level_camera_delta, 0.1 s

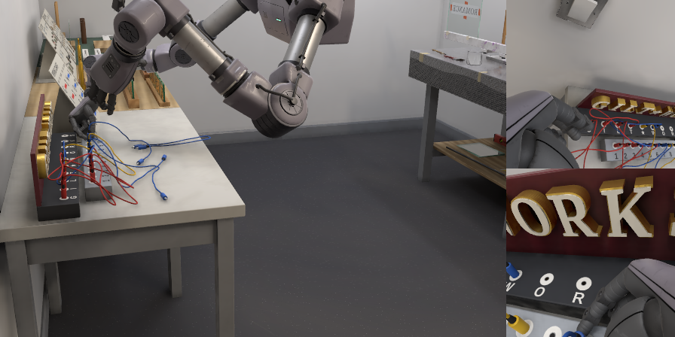R -521 588 1949, 41 70 -58, -91 29 -28, 0, tips 11 38 124, 21 57 125, 5 45 63, -12 43 56, -28 40 51. L -283 280 1350, 10 46 88, 81 -55 20, 96, tips 15 12 123, 26 -105 124, 5 -106 125, -16 -106 122, -40 -102 103. Base. Camera 648, 0 34 94, 100 0 0

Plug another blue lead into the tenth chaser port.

R500498501500500500500t500499500i500501500m500500501r500500501l500500500 L501500500m500500500 B500500500
